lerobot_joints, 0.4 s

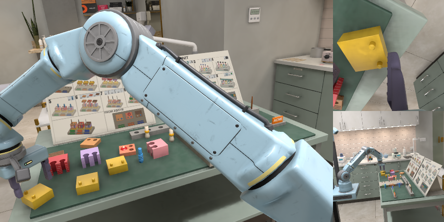R joints -36 49 21 73 -38 72 0, 483 458 61, 0 0 -100, -63 78 0, 65. Torso joints 488. Camera -77 265 409, 89 -30 -34, -34 -94 -7
{"j1.pos": -36.0, "j2.pos": 49.1, "j3.pos": 21.1, "j4.pos": 73.2, "j5.pos": -38.0, "j6.pos": 71.9, "j7.pos": 0.4, "grip.pos": 90, "t1.pos": 488.2}

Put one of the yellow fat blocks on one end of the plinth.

{"j1.pos": -35.0, "j2.pos": 51.2, "j3.pos": 22.5, "j4.pos": 73.9, "j5.pos": -39.7, "j6.pos": 68.5, "j7.pos": 3.0, "grip.pos": 90, "t1.pos": 488.6}
